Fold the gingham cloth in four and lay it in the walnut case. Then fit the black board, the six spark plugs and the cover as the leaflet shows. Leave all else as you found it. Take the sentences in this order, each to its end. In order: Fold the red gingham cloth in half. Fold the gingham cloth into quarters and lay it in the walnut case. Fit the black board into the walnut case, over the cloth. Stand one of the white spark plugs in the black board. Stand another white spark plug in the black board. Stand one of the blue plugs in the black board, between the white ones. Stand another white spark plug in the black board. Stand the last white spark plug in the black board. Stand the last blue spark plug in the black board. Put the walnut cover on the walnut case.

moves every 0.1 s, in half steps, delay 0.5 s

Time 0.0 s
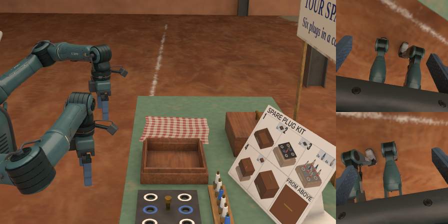C521 R442666542500600500529500404110e428622469 L443653632500600500528500404110e384610677

hold
B500501500
B502502499
B503505498
B505508498
B507510497
B508512497
B510515496
B511518495
B513520494
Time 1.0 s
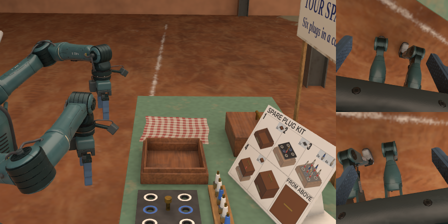C521 R442666543500600500529500404110e428622471 L444653633500600500528500404110e385610679

B514521494
B515523493
B517526492
B518528492
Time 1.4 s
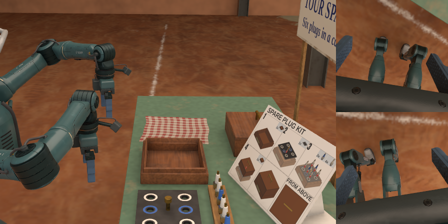C521 R444665549500600500528500404110e429622477 L446653639500600500527500404110e388610686

B519529492
B520531491
B521532490
B523534490
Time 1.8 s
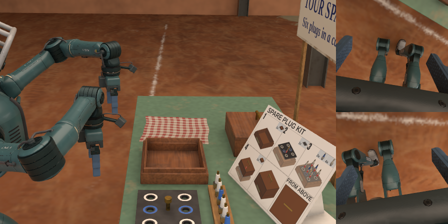C521 R447665559500600500525500403110e431622487 L452653649500600500525500403110e394610697

B523535490
B523535490
B524536489
B525537489
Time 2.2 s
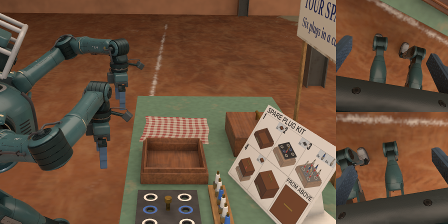C521 R451666570500600500523500403110e433622500 L458653660500600500522500403110e403610711

B525538489
B526539489
B526539488
B526540488
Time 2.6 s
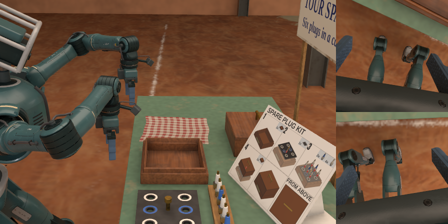C521 R457665586500600500519500402110e436622515 L467653676500600500519500402110e413610727

B525539489
B526539489
B526539488
B525538488
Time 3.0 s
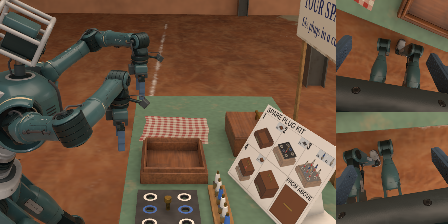C521 R463665600500600500517500401110e441622532 L476653689500600500516500401110e425610744

B525538489
B524537490
B524536490
B523534490
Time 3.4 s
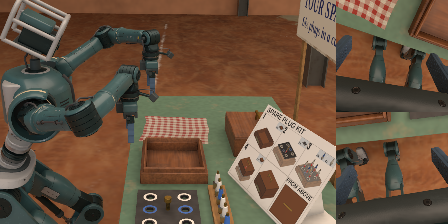C521 R471665616500600500513500401110e446622548 L486653704500600500512500401110e437610760

B522533490
B521532490
B520531491
B519529492
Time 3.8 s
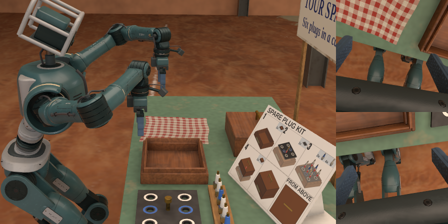C521 R479666632500600500509500400110e451622564 L498653720500600500509500400110e449610776

B518527492
B517526492
B515523493
B514521494
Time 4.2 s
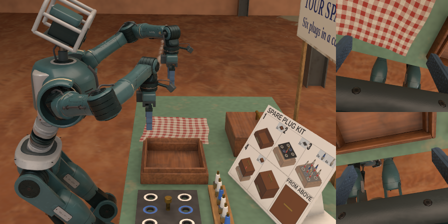C521 R486666644500600500506500400110e456622577 L508653732500600500506500400110e460610789

B512519495
B511517495
B510515495
B508513496
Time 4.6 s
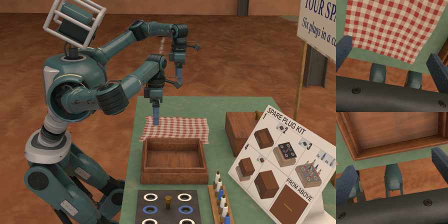C521 R491666653500600500504500400110e460622587 L515653740500600500503500400110e469610799

B506510497
B505507498
B503505499
hold
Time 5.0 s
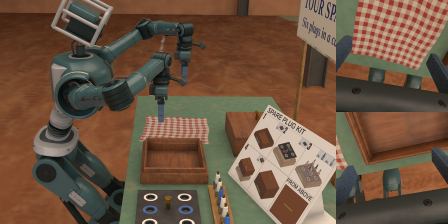C521 R496665660500600500502500400110e463622594 L521653747500600500502500400110e476610806

hold
hold
hold
hold
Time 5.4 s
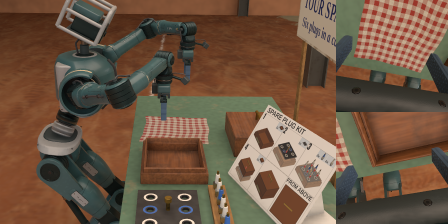C521 R498666663500600500502500400110e464622597 L523653750500600500501500400110e479610809

hold
hold
hold
R498500505503502501500
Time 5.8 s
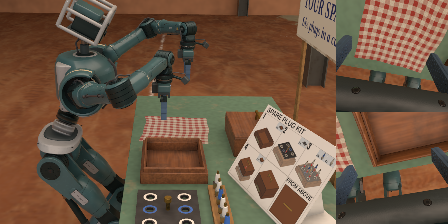C521 R497666663500600500502500400110e464622597 L523653750500600500501500400110e478610809

R495502512508504503500
R492502520512506505500
R488502529516510505500e497500499
R486502538520514508500e494494496
R484500544524518512500e497498499
R480494550530522514500e494500496
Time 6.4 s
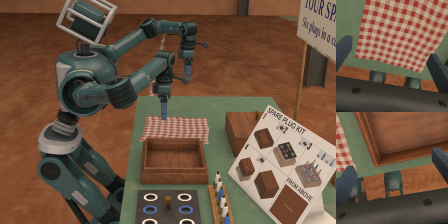C521 R497666665499600503499503400110e464622597 L523653750500600500501500400110e478610809

R480490557534526519500e493502495
R478484563536528522500e492502493
R480476568540534527500e493504495
R484466571542538530500e492504493
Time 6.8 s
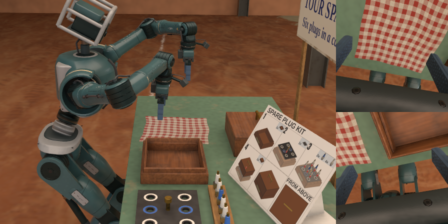C521 R494666672493598517489516402110e463622597 L523653750500600500501500400110e478610809

R489456571543542537500e492504493
R495446570546548542500e490504494
R506438564547552548500e490506494
R518428558548554554500e489504492
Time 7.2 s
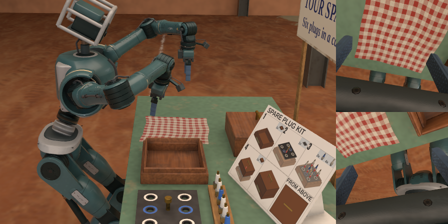C521 R489662686485588545464538415110e462622596 L523653750500600500501500400110e478610809

R533426548548556559500e489504492
R549424536548560565500e489506492
R566428520548564570500e487504491
R582434503548564574500e488508490
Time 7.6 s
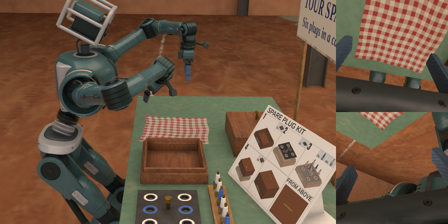C521 R488651702483562577425543450110e460623594 L523653750500600500501500400110e478610809

R593448485550564578500e489508492
R602466467551566584500
R603486451551568588500
R602508440554568594500
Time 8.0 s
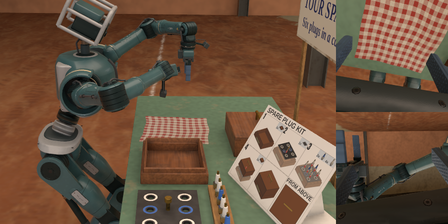C521 R498635710503526597400507501110e458623593 L523653750500600500501500400110e478610809

R591532432556568597500
R576556428558568603500
R553572435559566605500
R528582448560562602500
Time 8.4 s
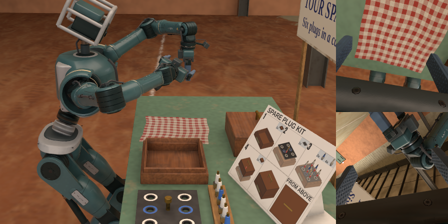C521 R523627702549503587437432538110e455624591 L523653750500600500501500400110e478610809

R503586462557560595500e513486512
R485586474551558588500
R471580483544558583500
R458576488540556579500e518482518
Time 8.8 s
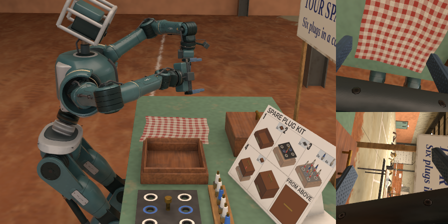C521 R537638689576519562511402516110e455624591 L523653750500600500501500400110e478610809

R448568490534556572500
R440560492527556567500
R436554494520554562500
R434550493515554557500
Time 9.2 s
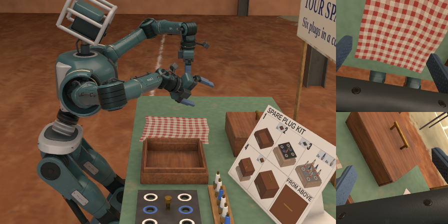C521 R534656682575552541566435462110e458622594 L523653750500600500501500400110e478610809

R431542492511552553500
R431532492505548549500
R433526491500544545500
R437520491498540537500
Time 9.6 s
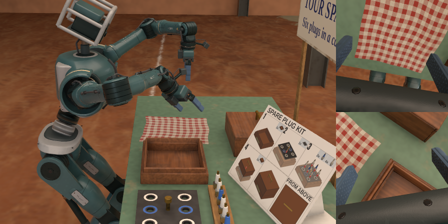C521 R522670680555579527563483424110e462619597 L523653750500600500501500400110e478610809

R442514491496536531500
R448510490493532530500
R455506491493528526500
R461504493492522520500
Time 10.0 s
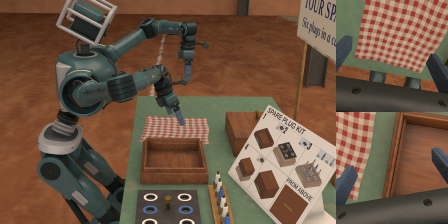C521 R507678678529595514532505405110e465617600 L523653750500600500501500400110e478610809

R468502494494518514500
R475500495495514512500
R482500496496508509500
R492500497498504505500
